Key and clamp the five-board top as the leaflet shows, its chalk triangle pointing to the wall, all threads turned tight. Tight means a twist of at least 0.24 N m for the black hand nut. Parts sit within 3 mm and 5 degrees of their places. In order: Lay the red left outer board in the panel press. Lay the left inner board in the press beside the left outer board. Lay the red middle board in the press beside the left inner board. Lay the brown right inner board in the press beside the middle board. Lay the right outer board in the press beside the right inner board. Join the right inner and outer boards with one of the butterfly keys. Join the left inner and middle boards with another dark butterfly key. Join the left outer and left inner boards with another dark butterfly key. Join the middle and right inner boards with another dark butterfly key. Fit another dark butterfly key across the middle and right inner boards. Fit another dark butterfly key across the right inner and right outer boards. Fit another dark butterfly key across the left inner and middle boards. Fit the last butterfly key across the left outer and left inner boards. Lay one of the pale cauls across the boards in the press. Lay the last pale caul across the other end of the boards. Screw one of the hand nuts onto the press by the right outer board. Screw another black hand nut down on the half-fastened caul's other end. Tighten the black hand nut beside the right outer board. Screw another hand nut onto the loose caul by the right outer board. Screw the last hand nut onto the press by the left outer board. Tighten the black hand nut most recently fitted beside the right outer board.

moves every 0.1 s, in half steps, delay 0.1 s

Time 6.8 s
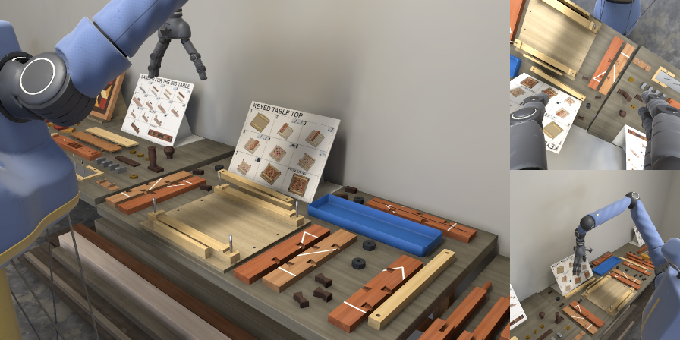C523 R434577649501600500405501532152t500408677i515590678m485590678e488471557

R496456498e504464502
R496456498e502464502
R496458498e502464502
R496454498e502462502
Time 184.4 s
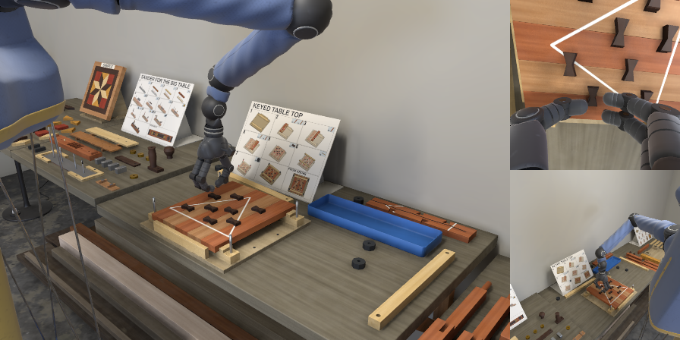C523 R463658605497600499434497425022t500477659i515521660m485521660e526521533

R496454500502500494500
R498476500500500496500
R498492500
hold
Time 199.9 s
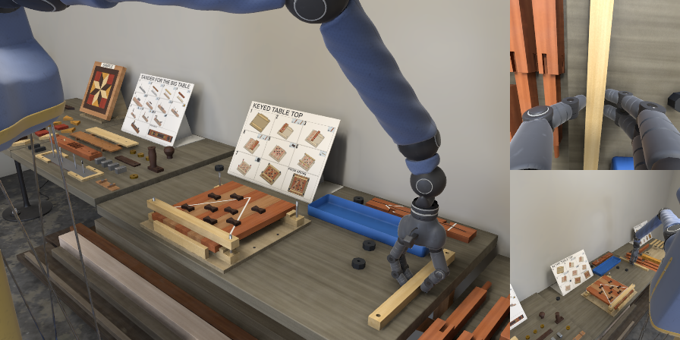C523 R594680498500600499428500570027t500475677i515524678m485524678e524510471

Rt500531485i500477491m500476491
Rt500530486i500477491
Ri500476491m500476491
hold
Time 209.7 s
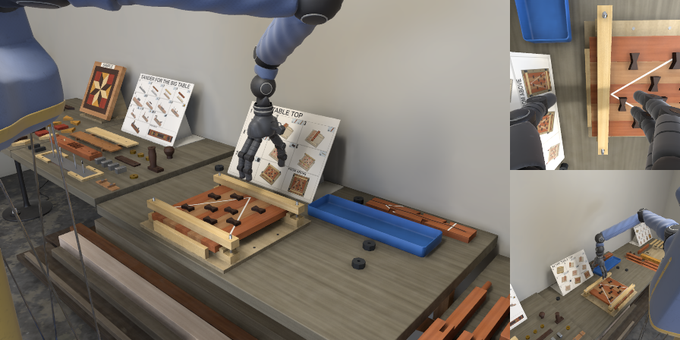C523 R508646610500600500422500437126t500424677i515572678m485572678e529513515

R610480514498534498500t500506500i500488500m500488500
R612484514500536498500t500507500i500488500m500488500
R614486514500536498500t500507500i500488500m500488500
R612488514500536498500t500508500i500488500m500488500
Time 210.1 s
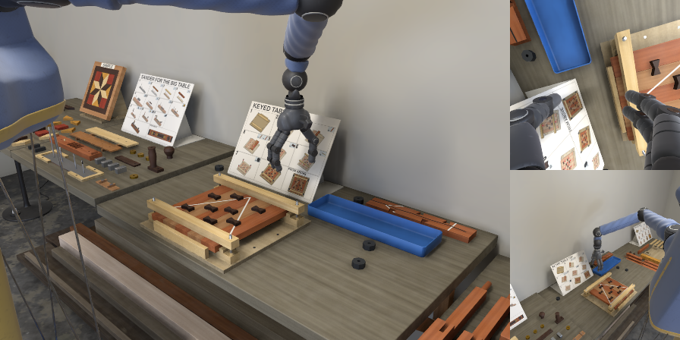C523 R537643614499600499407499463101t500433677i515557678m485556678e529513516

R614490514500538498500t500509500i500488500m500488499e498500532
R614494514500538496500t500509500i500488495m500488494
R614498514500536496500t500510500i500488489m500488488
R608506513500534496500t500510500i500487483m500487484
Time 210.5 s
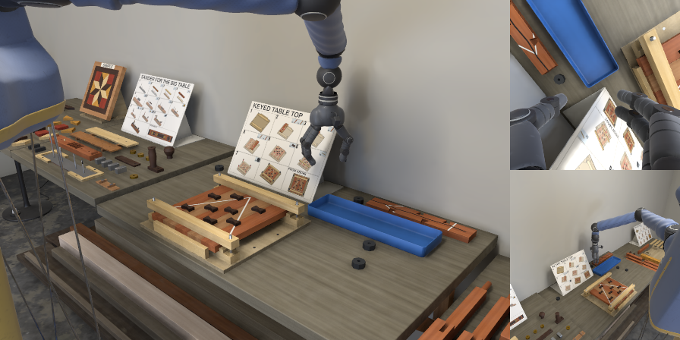C523 R560643617499600499401499488077t500442677i515542673m485542672e528513523

R600520513500532496500t500509500i500489487m500489488
R584542511500528496500t500511492i500496492m500496493
R564566507500520496500t500512488i500497498m500497498
R542590503500514496500t500512484i500498499m500498499
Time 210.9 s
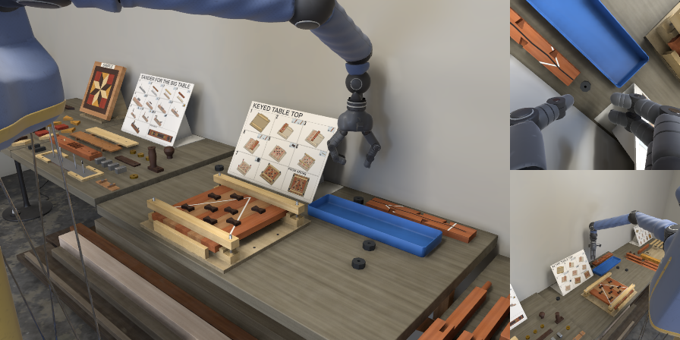C523 R579653619499600499400499509053t500457670i515533660m485532660e525521537

R522600502500508496500t500511490i500499500m500499500e471564570
R510596500502504496500t500507500i500495499m500495499
R502576500t500496504i500499500m500499500
R498550496t500499497
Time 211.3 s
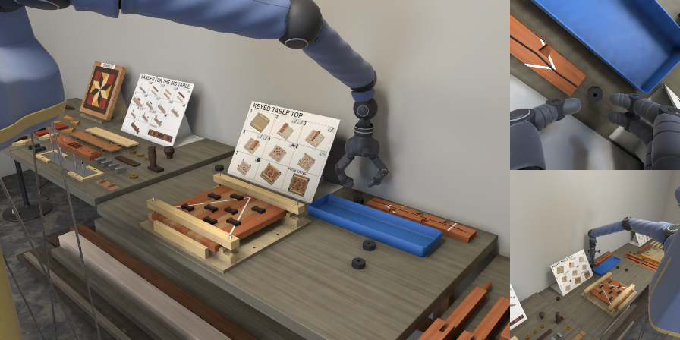C523 R584673620499600499401499514041t500466664i515529660m485529660e520533548

R496528498t500501494
R496510498500500498500t500504495
R494498498t500500499i500499500
Rt500502500i500500501
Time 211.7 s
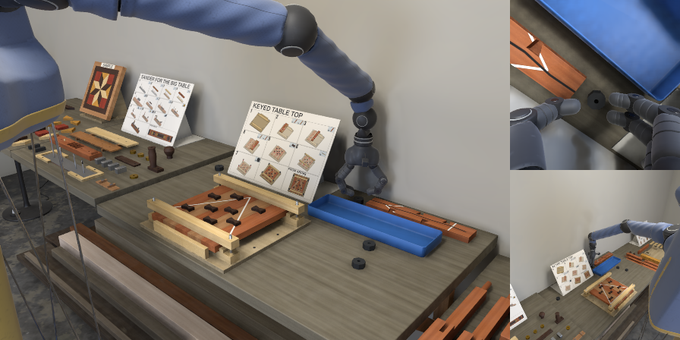C523 R584678620500600499401500514041t500467659i515530660m485530660e519535550

Ri500500501
Ri500501500
R496496498500502500500
R496496498500510500500i500500499
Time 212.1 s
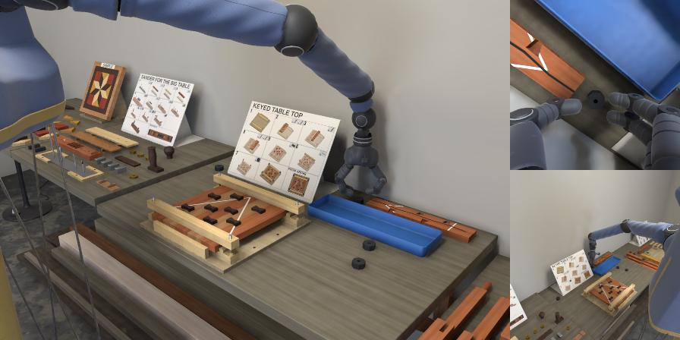C523 R583678620500600499401500515040t500468659i515530660m485530660e519535550

R496496498500522500500
R496496498500542500500
R496496498500560500500
R494496498500570500500
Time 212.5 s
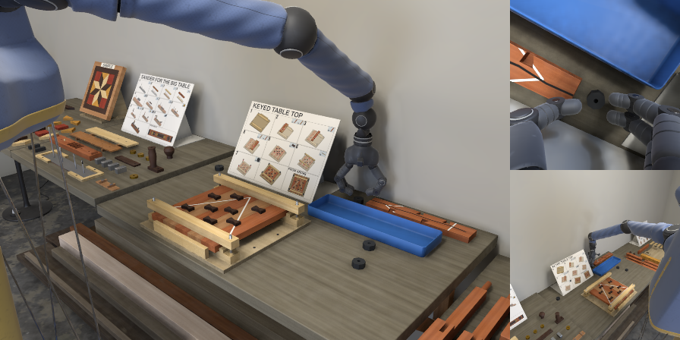C523 R583678620500600499410500544039t500468659i515530660m485530660e519538549

R494496498500576500500
R494496498500578500500
R494496498500578500500
R494498498500576500500e486522518
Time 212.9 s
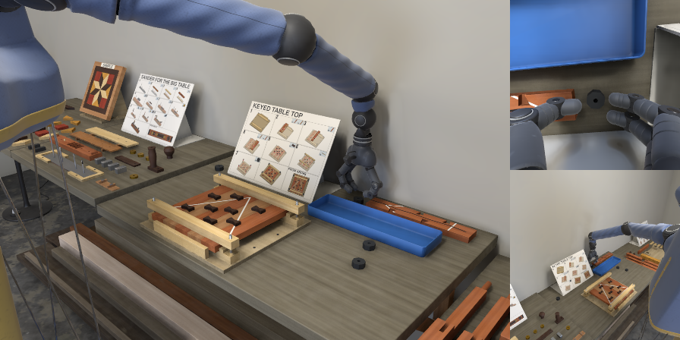C523 R583677620499600499451500587039t500468659i515530660m485530660e518542547

R494500498500572500500
R494502498500564500500
R494506498500552500500
R496504498500536500500
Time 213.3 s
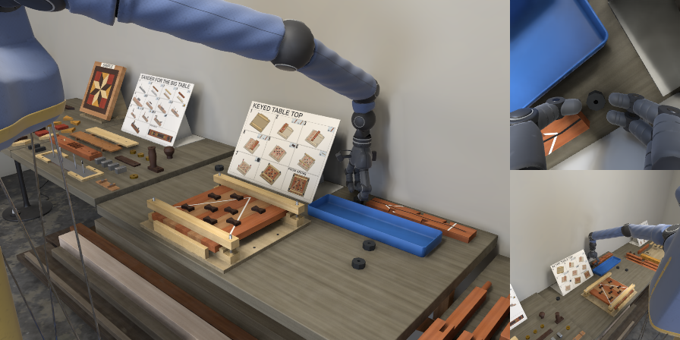C523 R583679621499600499499501600039t500468659i515530660m485530660e517545548

R496504498500522500500
R496508496
R496514496500502498500
R496516498
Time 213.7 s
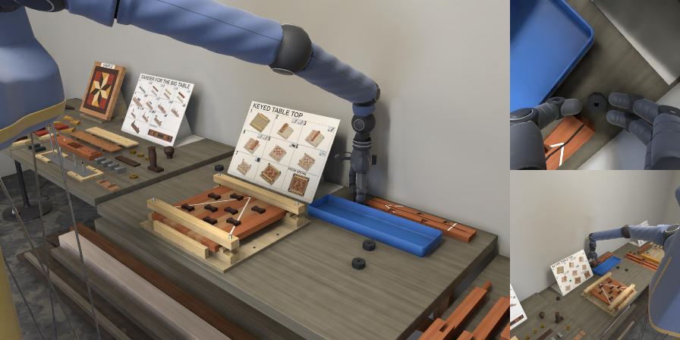C523 R583682620499600499509501600039t500468659i515530660m485530660e516547549

R496512500t500504500i500496500m500496500
R496504498t500508500i500493500m500493500
Rt500505498i500497499m500496499
Rt500501500i500498500m500498500
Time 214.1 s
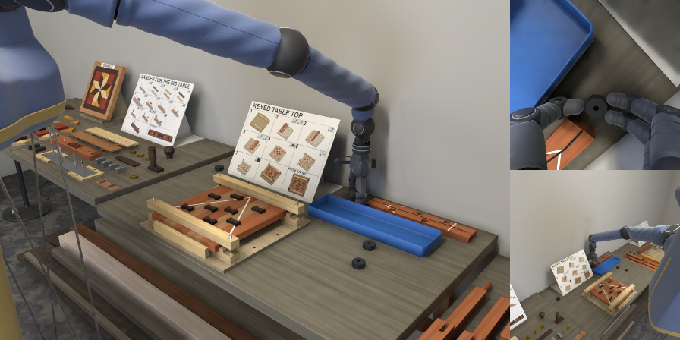C523 R583684620499600499509501600029t500474659i515525660m485525660e515549550

Rt500497500i500496500
Ri500496501
Ri500496500
Rt500505498i500498499m500497499
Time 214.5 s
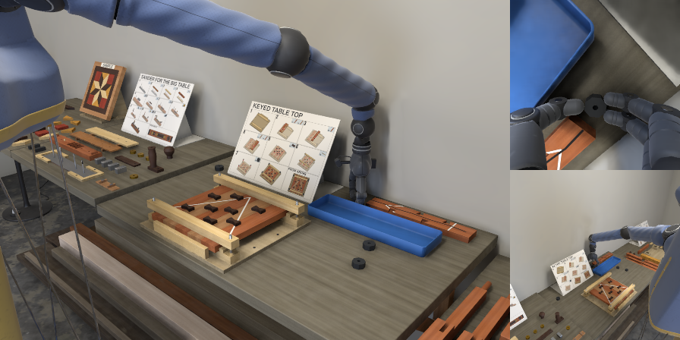C523 R583684620500600499509501600030t500471659i515522660m485525660e515549550

Rt500513495i500493496m500491496
Rt500506500i500498500m500495500
Rt500503499i500497499m500497499
Rt500509496i500491496m500491496
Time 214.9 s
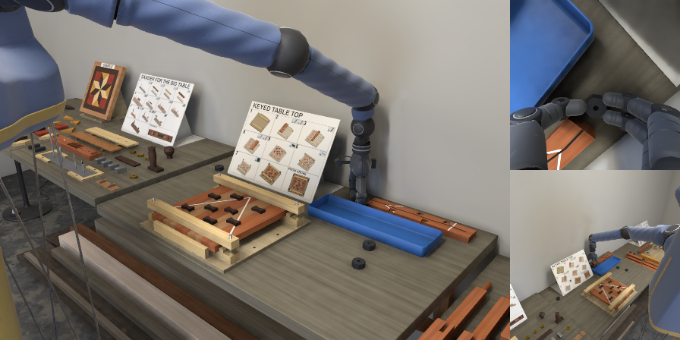C523 R583684620500600499509501600025t500475658i515521660m485524660e515549550

Rt500517491i500485493m500485493
Rm500485493
Rt500518491i500484492m500483492
Rt500515493i500486494m500486494
Rt500512494i500488495m500488495
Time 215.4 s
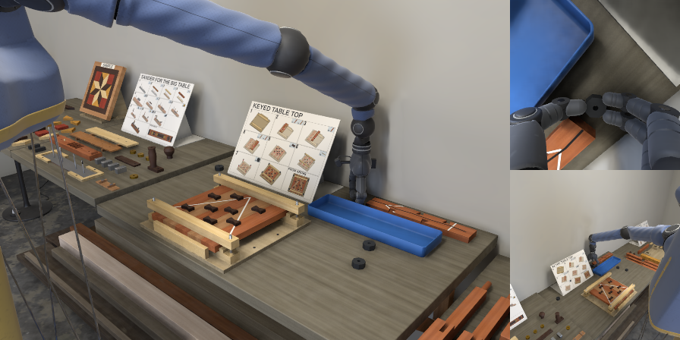C523 R583684620500600499509501600024t500476658i515520660m485523660e515549550

hold
Ri500489495
hold
hold
R494492496
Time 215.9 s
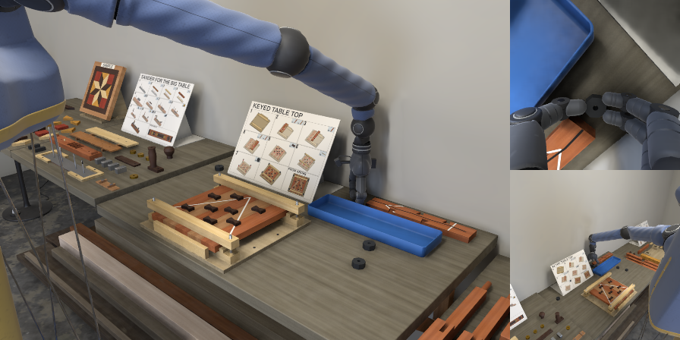C523 R583684620500600499509501600024t500475658i515520660m485523660e515548550

R494484496t500511495m500489495
R494474494
R490466492500498500500
R492460484500490500500i500490495
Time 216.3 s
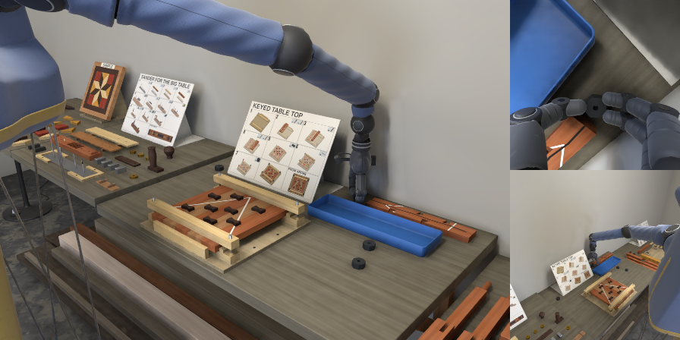C523 R582680620500600499508501600024t500475658i515520660m485523660e518546545

R490460480500480502500
R484462476500462502500
R476466476500442500500t500513494i500488494m500487494
R470468474500428500500t500515493i500486493m500486493e516466468
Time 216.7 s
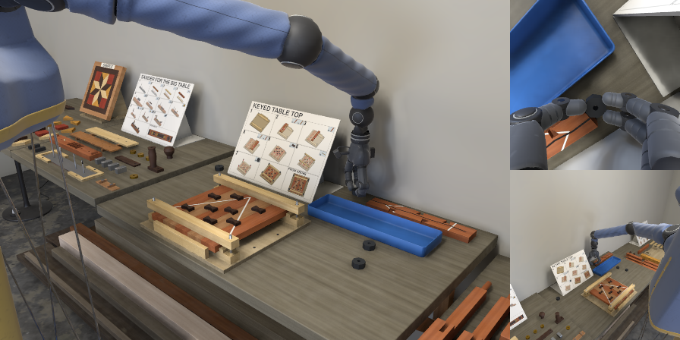C523 R579672615500600499479501598024t500476658i515520660m485523660e522539534

R464468474500422502500m500485493
R464470474500420502500
R464472474500418502500
R462474475500418500500
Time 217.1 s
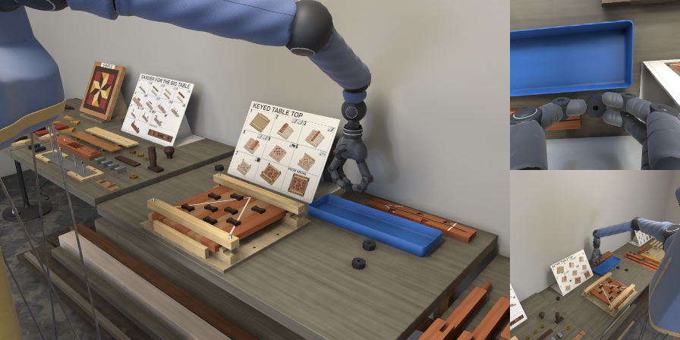C523 R572666609500600499425501567024t500476658i515520660m485523660e526530524

R462478475500418500500
R462480475500418502500
R462484475500418502500
R462486475500418500500e506480482
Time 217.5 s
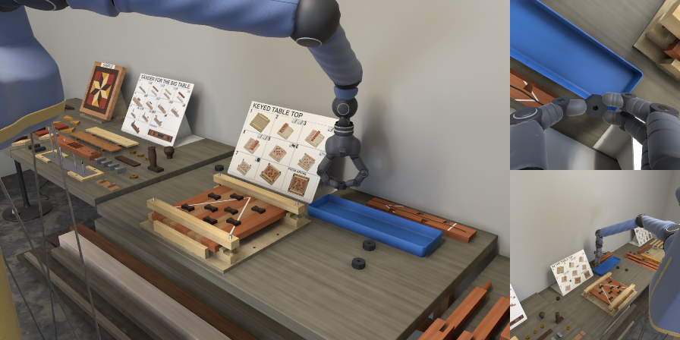C523 R563663604501600500400501508024t500476658i515520660m485523660e527524515

R464484474500420500500
R462484477500418502500
R462486475500418502500
R462488475500418500500
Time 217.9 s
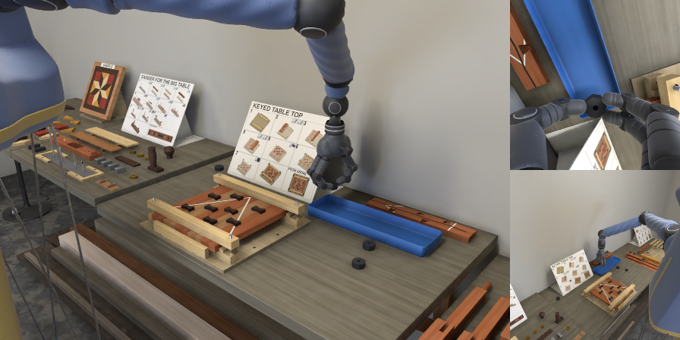C523 R555660598501600500415501447024t500476658i515520660m485523660e528519508

R464488474500418500500
R462488475500418500500
R462488475500420500500
R462490475498418500500
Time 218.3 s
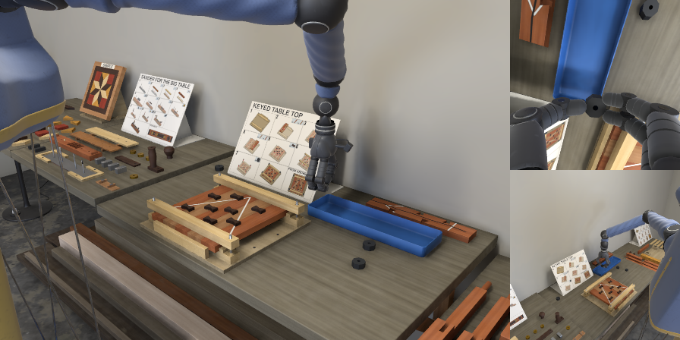C523 R548658593501600501463501407024t500476658i515520660m485523660e528516501

R462490475498418500500e500488484
R462492475500418502500e500486482
R462492475500418502500
R462492475500418500500
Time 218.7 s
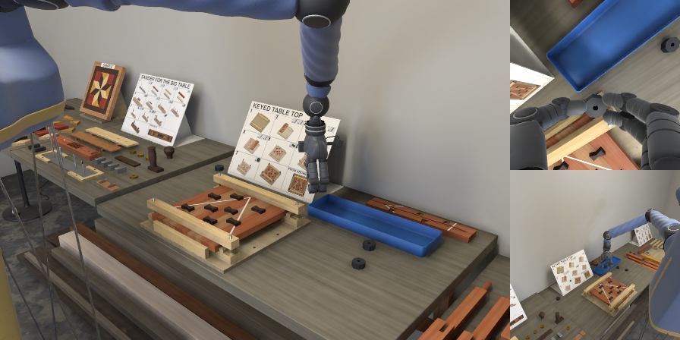C523 R539657588500600500526500404023t500476658i515519660m485523660e528513496

R464490474500418500500
R464492474500418500500t500513494i500489494m500486493
R462496475500420500500m500487493
R466502476500428500500
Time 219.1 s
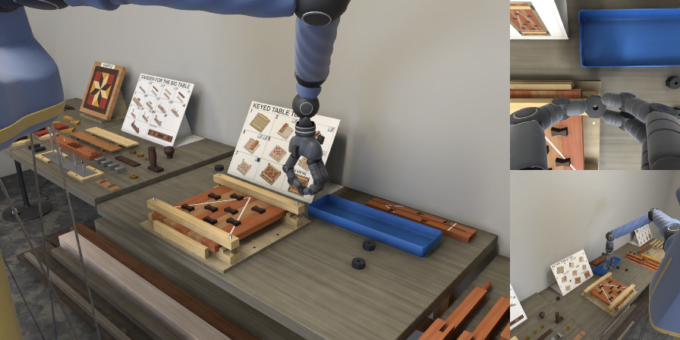C523 R532656582501600500579500438023t500476658i515519660m485523660e528512490

R472506482500440500500i500490495m500488494
R480508488500458502500t500512495
R488508492500478502500
R494504496500492500500
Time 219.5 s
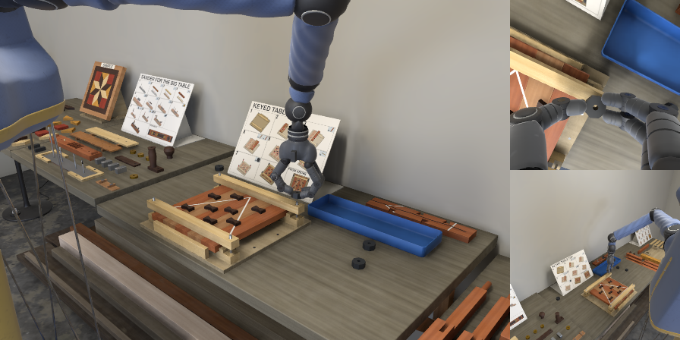C523 R528659579500600500595500467023t500476658i515519660m485523660e527512489

R496498498t500510495i500491495m500489494
R496496498500500500500t500508497i500493497m500491496
hold
hold
R500504500500496502500i500493496
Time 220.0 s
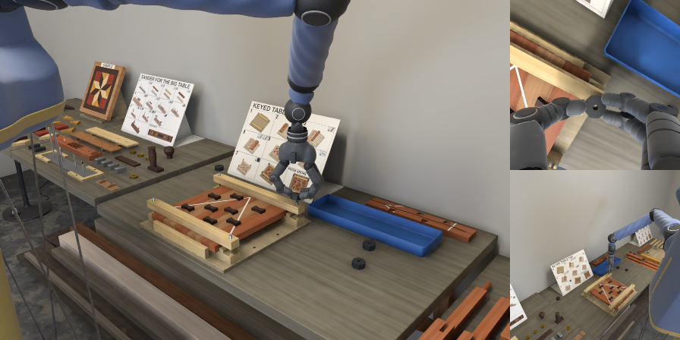C523 R527659579500600500595500468023t500475658i515519660m485523660e527512489

R500510502502494504500
R498510500
R498508498
R498506498t500509496
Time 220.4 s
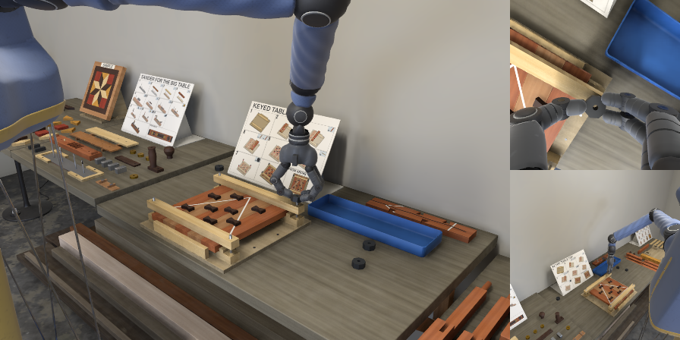C523 R528661579498600501596502471023t500475658i515519660m485523660e527513490

R496510498t500511495i500491496m500489495
Rt500513494i500490495m500487494
R498508498t500515493i500488494m500485493
Rt500516492i500487493m500484492
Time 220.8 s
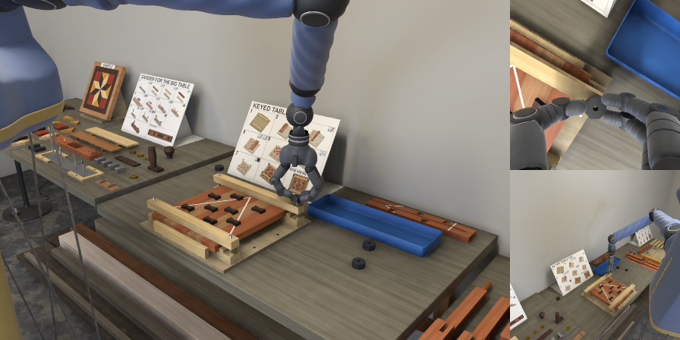C523 R528662580498600501596502471023t500475658i515519659m485523660e527513490

Rt500517492
Rm500483492
R498502498500500498500
R498498498
R496494498502500498500
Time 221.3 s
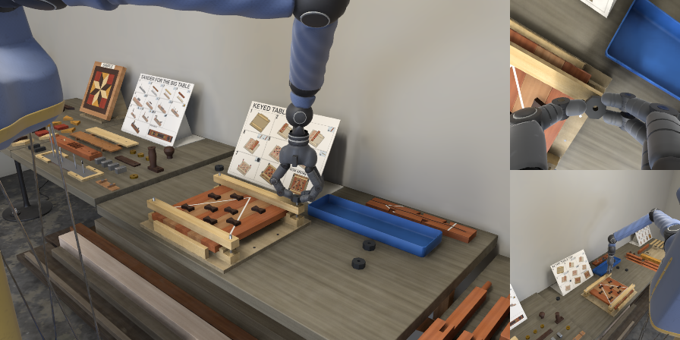C523 R528661580499600501596501471023t500476658i515519659m485524660e527513490

R496490498
Rt500515493i500488494m500485493
Rt500511495i500490495m500487494
R498494500t500510496i500492496m500488495
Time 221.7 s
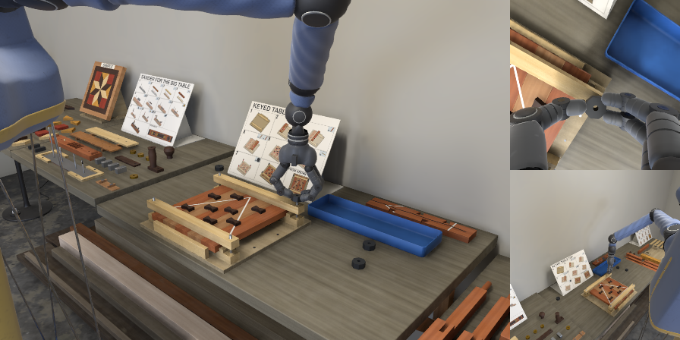C523 R528661579500600502596501471023t500476658i515519660m485524660e527512489

Rm500489495
hold
Rt500509496
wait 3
R498498500
hold
hold
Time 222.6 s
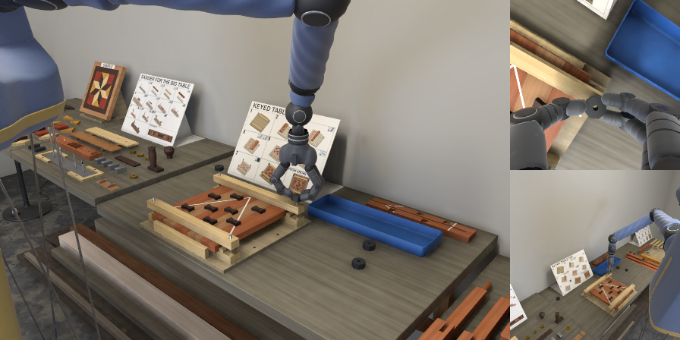C523 R528661580500600502596501471023t500476658i515519660m485524660e527513489

hold
R498498500500500496500
R498500500502500496500
R496504500
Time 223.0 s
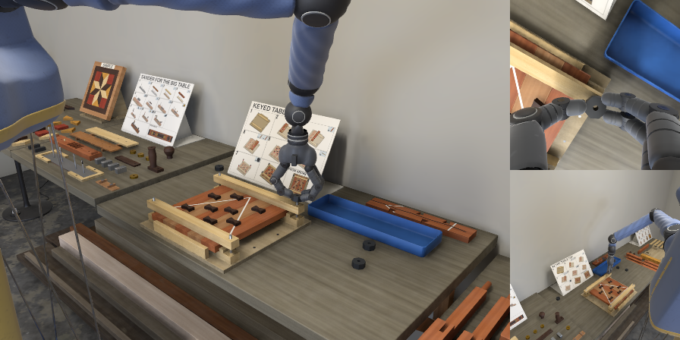C523 R528661580501600503596500471023t500476658i515519660m485524660e527513489

R498506498500500498500
R498506498
R496508498t500511495i500491495m500488494
Rt500512495m500487494
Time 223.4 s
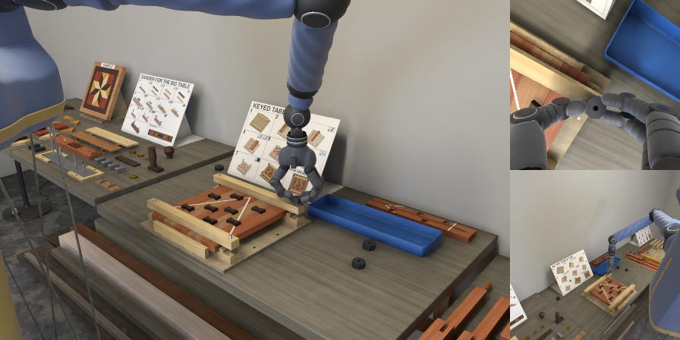C523 R528662580502600503596499471023t500476658i515519659m485524660e527513489

Rt500514494i500489495m500485493
Rt500515493i500488494m500484492
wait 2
R496496498502500500500
R496492498506500498500
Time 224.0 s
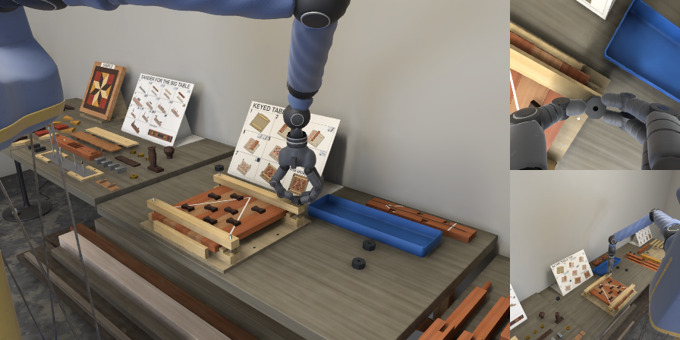C523 R528662580502600503596499471023t500476658i515519659m485524660e527513489

R496486498506500496500
R496482498506500496500t500513494i500489495m500486493
Rt500512495i500491495m500487494
Rt500509496i500492496m500489495
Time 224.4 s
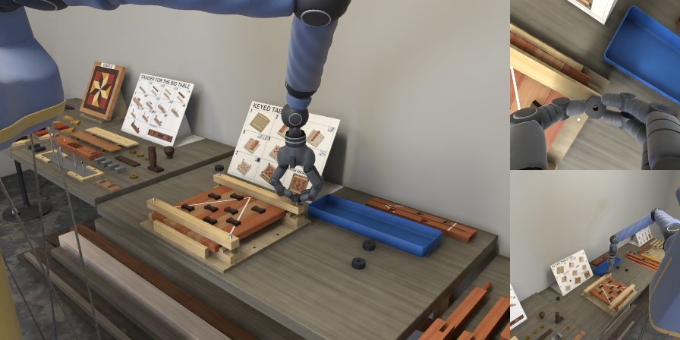C523 R528660580505600507596498471023t500476658i515519660m485524660e527511485

hold
Ri500493496
hold
hold
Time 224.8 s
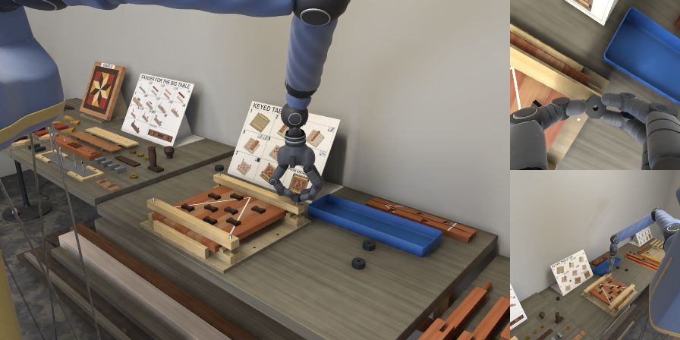C523 R528661580505600507596498471023t500476658i515519660m485524660e527511485

R496498498504500498500
R498500498506500496500
R498502498
R498506498502500500500
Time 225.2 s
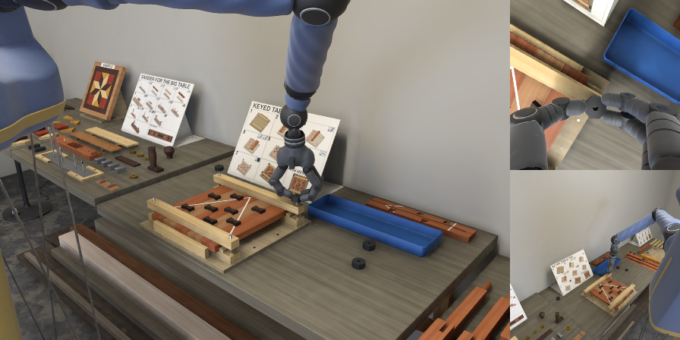C523 R528661580506599510596497471023t500476658i515519660m485524660e527511484

R498506500
R498506500t500510496i500492496
hold
Rt500512495i500491496m500487494
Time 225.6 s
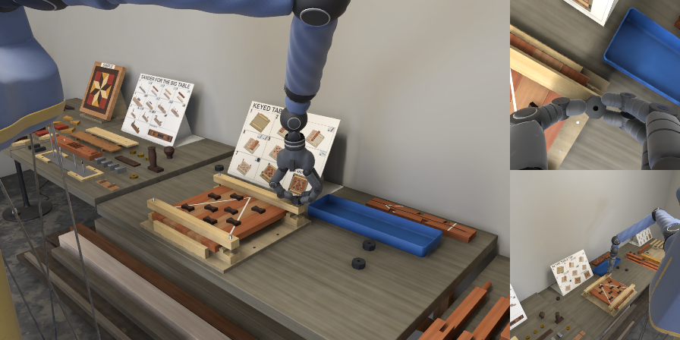C523 R528663580506599510596497471023t500475658i515519659m485523660e527512484

Rt500514493i500490495m500486493
Ri500489495m500485493
R496500500498506502500
R496500500492534508500e504508532
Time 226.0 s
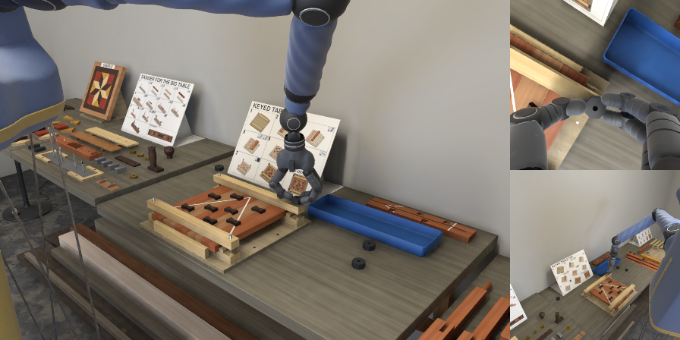C523 R528663580506599510595497469023t500475658i515519659m485523660e527512484

R496500500484566514500
R496500500486582512500
R494500500494590506500
R494500498498594504500
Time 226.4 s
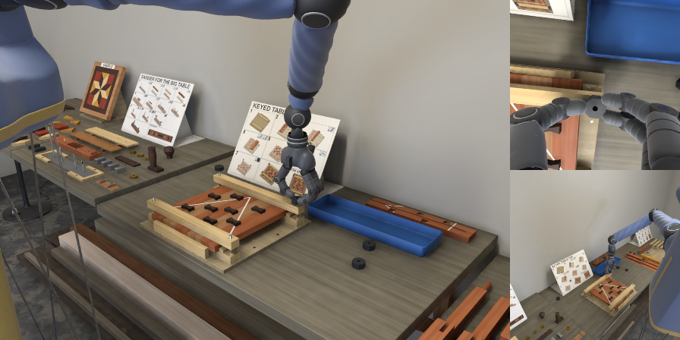C523 R528663579502600501563499422023t500476658i515519659m485524660e527514490

R496500498500596502500e502500512
R494500500500596502500
R494500500500594502500
R494500500500594500500
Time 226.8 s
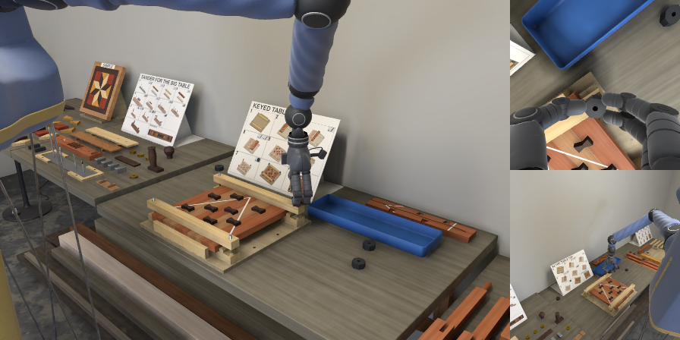C523 R529663579501600500495500400023t500475658i515519659m485523660e528513491

R494500502502594500500
R496500502502594502500
R496500502502594502500
R496500502502594500500
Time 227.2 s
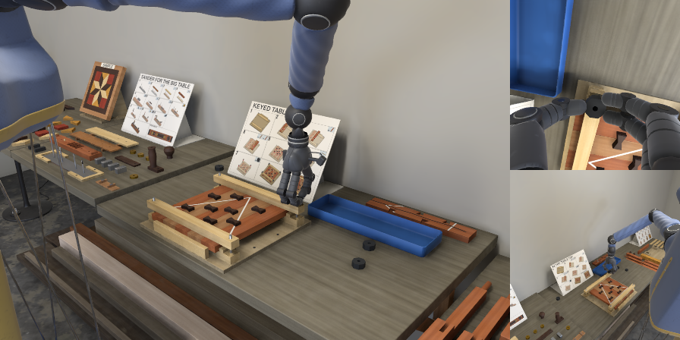C523 R529663578501600499430500429023t500476658i515519659m485523660e527514491

R496500502502594500500
R496500502502594500500
R496500502502594500500e500502504
R498500502502594500500
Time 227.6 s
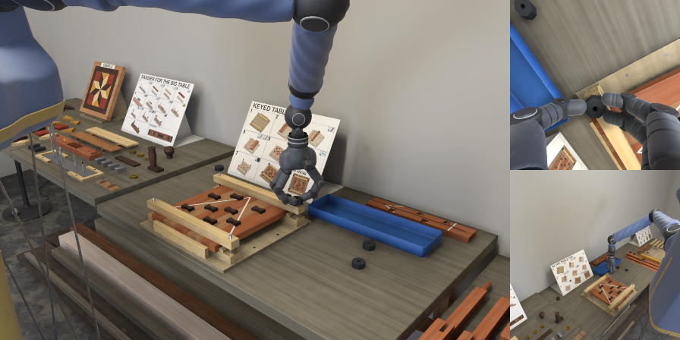C523 R528663578501600499400501492023t500475658i515519659m485523660e527515490

R498500502502596500500
R498500502500594498500
R498500502500594498500
R498500502502596498500e500502500
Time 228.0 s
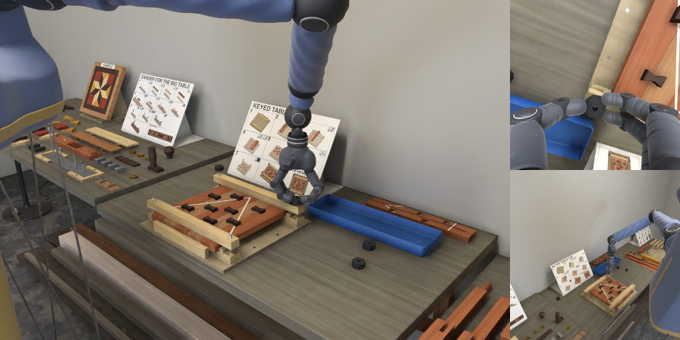C523 R528663578500600498420501560023t500475658i515519659m485523660e527515490

R498500500502596498500
R500500500502594498500
R500500500500594500500
R498500500500594500500
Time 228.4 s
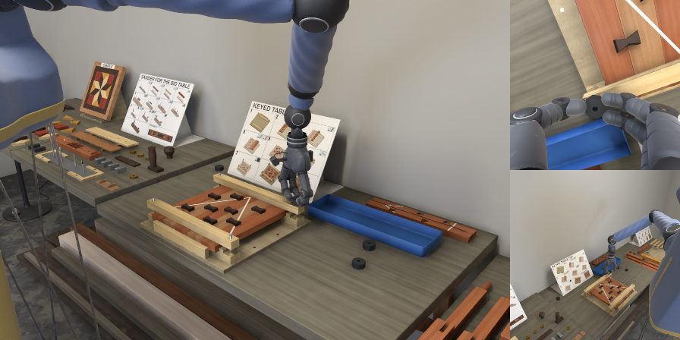C523 R527663579499600499481501598023t500475658i515519659m485523660e527516490

R498500500500592498500e502498506
R498500498500594498500
R498500498500600498500
R498500498498596500500
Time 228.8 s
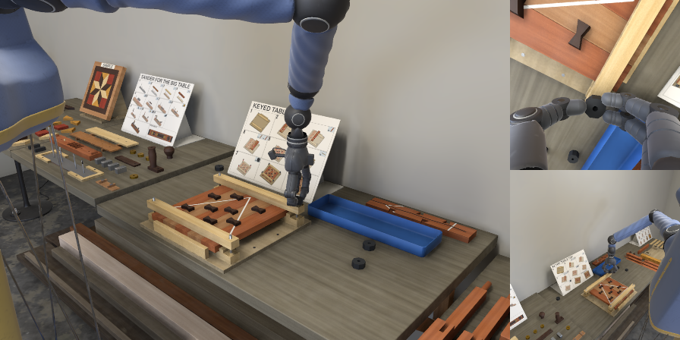C523 R527663579500600500550500587023t500475658i515519659m485523660e527515490

R498500498498594500500i500490496m500486493
R498500498500594498500t500506497i500496498m500494497
R496500498500594498500t500499500i500500501m500500501
R496500496498564500500t500498500i500502500m500502500
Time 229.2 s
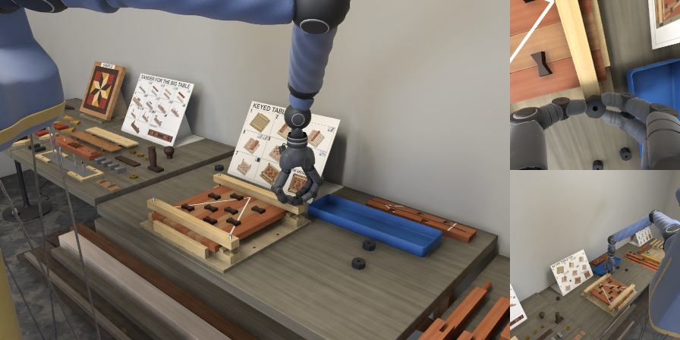C523 R527663579501600501595499532024t500475658i515520659m485524660e527516489

R496500496498528500500t500497500i500503500m500503500
Rt500496500i500503499m500503499
R496498498500500500500t500492500i500510500m500508500
Rt500494500i500512500m500507500
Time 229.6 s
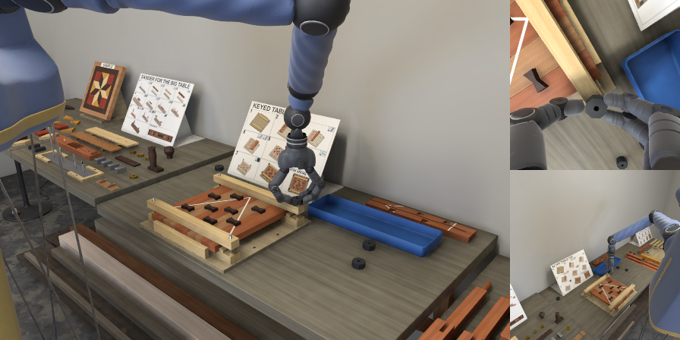C523 R527664579500600500598500520034t500470658i515524659m485528660e527517489

Ri500510501m500504500
R498496500500496500500i500503501
R500496500500464500500m500499500
R500496498500426500500
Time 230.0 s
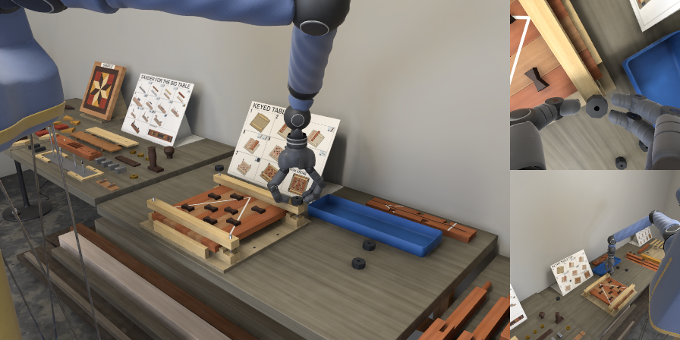C523 R527663579500600500595500532044t500466658i515533660m485533660e527517489

R498496496500408500500i500499500e500498504
R498496496500406500500t500501500
R498496498500406500500
R498498498500406500500
